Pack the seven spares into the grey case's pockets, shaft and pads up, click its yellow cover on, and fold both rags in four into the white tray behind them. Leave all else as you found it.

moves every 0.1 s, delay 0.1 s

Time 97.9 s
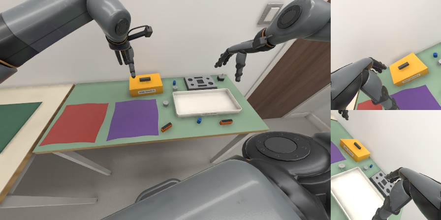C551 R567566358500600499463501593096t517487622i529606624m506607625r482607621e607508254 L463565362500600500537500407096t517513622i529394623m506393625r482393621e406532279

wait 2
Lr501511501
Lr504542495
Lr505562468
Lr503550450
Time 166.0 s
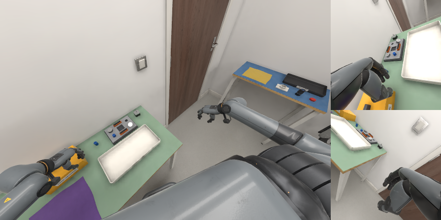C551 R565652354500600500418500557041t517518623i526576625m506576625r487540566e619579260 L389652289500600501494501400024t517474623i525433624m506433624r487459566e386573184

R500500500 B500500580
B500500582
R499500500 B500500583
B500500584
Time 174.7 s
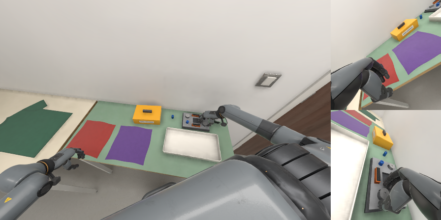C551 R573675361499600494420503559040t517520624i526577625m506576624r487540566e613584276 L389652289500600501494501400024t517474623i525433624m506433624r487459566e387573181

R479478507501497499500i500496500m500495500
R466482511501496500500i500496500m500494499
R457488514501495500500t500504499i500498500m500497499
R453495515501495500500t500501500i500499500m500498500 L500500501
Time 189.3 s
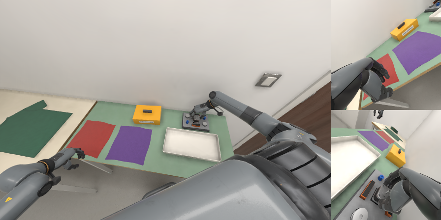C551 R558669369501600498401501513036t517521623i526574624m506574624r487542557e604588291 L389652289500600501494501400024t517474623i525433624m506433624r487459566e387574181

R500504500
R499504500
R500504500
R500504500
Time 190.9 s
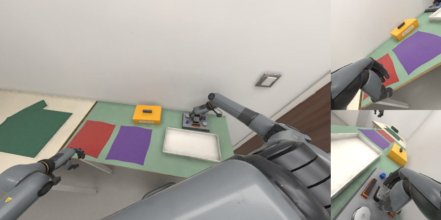C551 R558672369501600498401501513043t517518623i526577624m506577624r487542557e603590291 L389652289500600501494501400024t517474623i525433624m506433624r487459566e387574181

Rt500497500i500501500m500501500r500499505
Rr500499505
Rr500499504
Rr500500503
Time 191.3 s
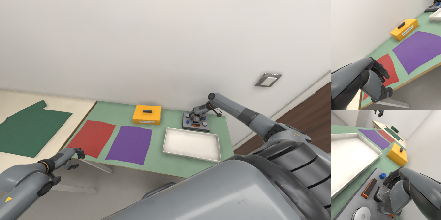C551 R558672369501600498401501513050t517514623i527580624m506580624r487540563e603590291 L389652289500600501494501400024t517474623i525433624m506433624r487459566e387574181

R499493500t500505500i500495500m500495500r500500502
R499482500
R494469501500502500500t500505500i500495500m500495500
R486460502500506500500t500504500i500495500m500495500
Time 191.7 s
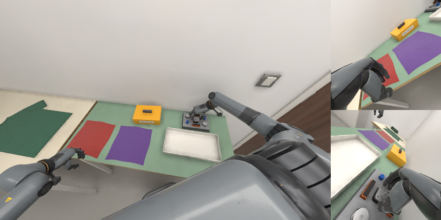C551 R558669369501600498401501513043t517517623i526576625m506576624r487540567e604588291 L389652289500600501494501400024t517474623i525433624m506433624r487459566e387574181

R476460504500511500500t500504500m500496500
R466470505500516500500i500497500e506487502
R460482506500518500500i500499500
R458492506500518500500t501507499i500496499m500496499r500500498 L500500500
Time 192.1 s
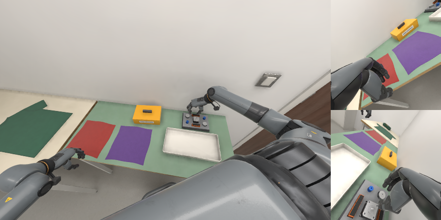C551 R548653371501600498404502529034t517521623i526571624m506571624r487540567e608581290 L389652290500600501494501400024t517474623i525433624m506433624r487459566e387574181

R458497506500519501500t500501500i500499500m500499500r500501500
R460499506501519501500t500505500i500497500m500497500r500500499
R460500506501519500500t500498501i500502501m500502501r500500501
R459500506501519500500
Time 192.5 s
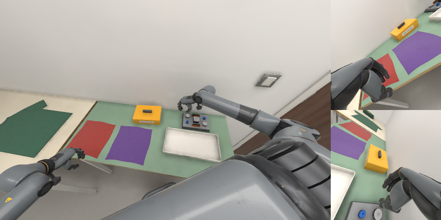C551 R531651373501600498416502554028t517525623i526569624m506569624r487541566e604586293 L389652289500600501494501400024t517474623i525433624m506433624r487459566e387574181

R458501505501519500500i500502500
R458501506501519500500
R458501506501518500500
R458501506500518500500
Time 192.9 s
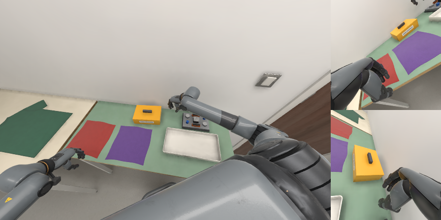C551 R513651376500600498435501576031t517523624i526571625m506571625r487540567e593597295 L389652289500600501494501400024t517474623i525433624m506433624r487459566e387574181

R459501505500519500500
R459501506501519500500
R459501505501519499500
R458501505500519499500
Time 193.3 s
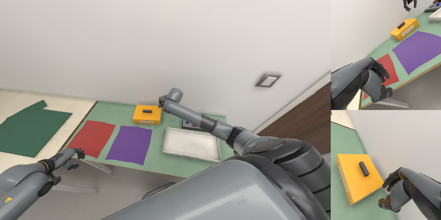C551 R495651378499600499458501591031t517523624i526571625m506571625r487540567e575607299 L389652289500600501494501400024t517474623i525433624m506433624r487459566e387574181

R459501506500519500500
R459503505501518500500
R462505504501517499500
R467508504501515499500
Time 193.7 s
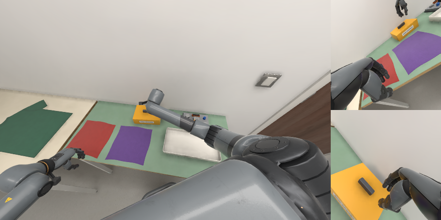C551 R477651381499600499485501599031t517523624i526571625m506571625r487540567e553609303 L389652289500600501494501400024t517474623i525433624m506433624r487459566e387574181

R475511503500512500500
R485514501500507500500
R493511501500503500500
R498505500
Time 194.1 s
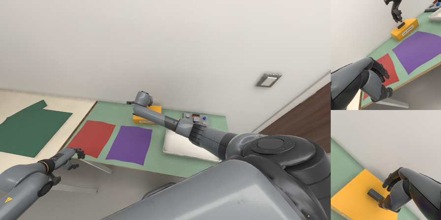C551 R465656382500600499503501600031t517523624i526571625m506571625r487540567e538607304 L389652289500600501494501400024t517474623i525433624m506433624r487459566e388574181

R500501500
hold
hold
R501505499
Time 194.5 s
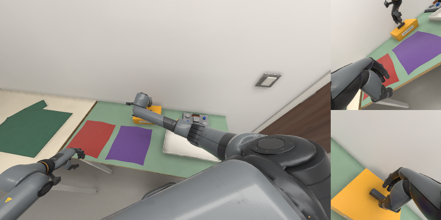C551 R465657382500600499504501600031t517523624i526571625m506571625r487540567e537607304 L389652289500600501494501400024t517474623i525433624m506433624r487459566e387574181

R501511499
R501514499e501500501
R500514499t500504500i500498500m500497500e502498504
R500511500t500506500i500495500m500494500
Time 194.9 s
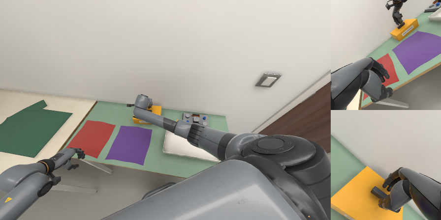C551 R465661382500600499504501600031t517523624i526571625m506571625r487540567e537607304 L389652289500600501494501400024t517474623i525433624m506433624r487459566e387574181

R500508500t500506500
Rt500505500i500495500m500494500
Rt500505500i500495500m500494500
R501500500t500505500i500495500m500494500
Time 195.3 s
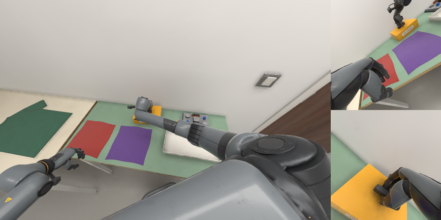C551 R465665382500600499504501600019t517530624i525566625m506564625r487540567e537607304 L389652289500600501494501400024t517474623i525433624m506433624r487459566e387574181

Rt500505500i500495500m500499500
Rt500500499i500497500m500500499
Rt501512496i500495498m500493497r500500499
Rt502522492i499491496m500488495r500500497
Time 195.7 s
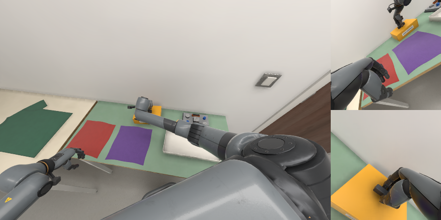C551 R465665382500600499504501600014t517532624i525561625m506562625r487540567e537607304 L389652289500600501494501400024t517474623i525433624m506433624r487459566e387573181

Rt503529488i499487495m500485493
Rt503529487i499487495r500500497
Rm500485493r500500497
R501498500r500500497
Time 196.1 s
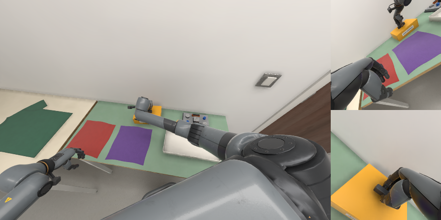C551 R465665382500600499504501600010t517534623i525561624m506560625r487540563e537607304 L389652289500600501494501400024t517474623i525433624m506433624r487459566e387574181

R501488500t504528488r500500497
R501475500
R505463499r500501497
R512456498t504527489m500486493
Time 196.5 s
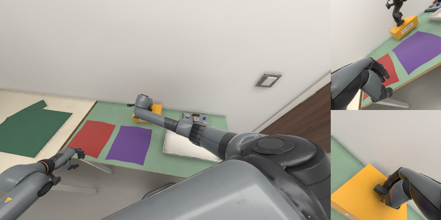C551 R466658381500600499504501600010t517534623i525561624m506561625r487540560e539607304 L389652289500600501494501400024t517474623i525433624m506433624r487459566e387573180

R524458497500501500500e524501503
R536466495t503526489r500501499e532503499
R547479494499502500500e538506493
R552490494500502500500e540506488
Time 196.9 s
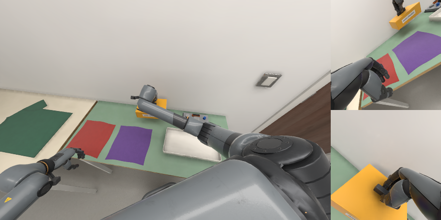C551 R475643380500600499505501600010t517534623i525561624m506560625r487542557e549608305 L389652289500600501494501400024t517474623i525433624m506433624r487459566e388573181

R552496493500502499500
R553498493
R551499493500501500500
R551499493500502500500
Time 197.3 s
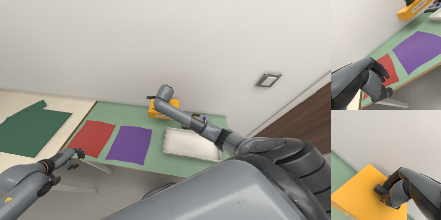C551 R501640377500600499508501600010t517534623i525561624m506560625r487542557e566610298 L389652289500600501494501400024t517474623i525433624m506433624r487459566e387573181

R552499493
R552499493500501499500e537494479
R552499493500502499500e536491478
R552499493
